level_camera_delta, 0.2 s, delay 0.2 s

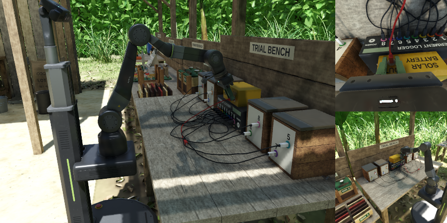R 310 348 1306, 43 90 8, -17 0 99, 23. Base. Camera 512, -1 30 95, 100 3 0

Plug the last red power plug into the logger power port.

R490485498500500500500 B500500500
